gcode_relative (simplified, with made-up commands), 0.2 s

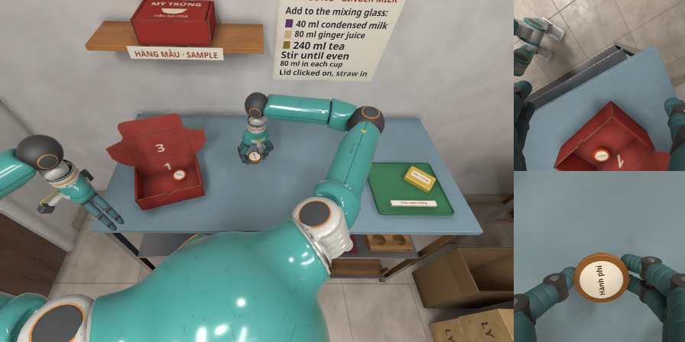R 452 -267 126, 1 0 -100, 18 98 1, 41, tips 0 -29 145, 12 29 147, -12 30 147. L 394 231 204, -1 0 -100, 84 54 -1, 126, tips 0 75 146, 12 -74 146, -12 -74 147. Base. Camera -79 -18 833, 54 -26 -80, -41 -91 2

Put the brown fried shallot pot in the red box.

T1 G91 G1 X15.4 Y45.5 Z3.1 A-0.1 B-0.1 C1.3 S26.2
